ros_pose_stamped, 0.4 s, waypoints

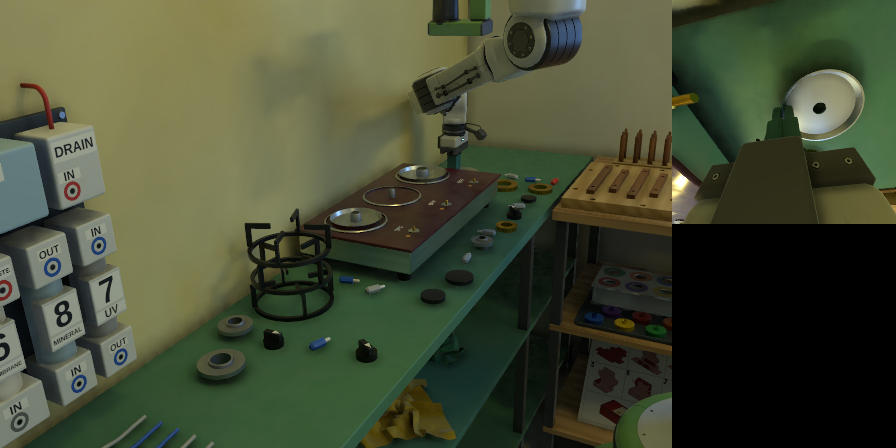R 702 -487 30, 0 0 -100, -1 -100 0, 4. Base. Camera -39 1338 658, 50 -79 -37, -85 -52 -6
pose: {position: {x: 0.7016, y: -0.4865, z: 0.0299}, orientation: {x: -1.000, y: 0.003, z: -0.001, w: 0.002}}
gripper: {position: 0.0044}
base: {forward: 0.0000, left: 0.0000, turn_left: 0.000}

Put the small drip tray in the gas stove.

pose: {position: {x: 0.6902, y: -0.3774, z: 0.1258}, orientation: {x: -1.000, y: 0.003, z: 0.000, w: 0.002}}
gripper: {position: 0.0000}
base: {forward: 0.0001, left: 0.0000, turn_left: 0.000}
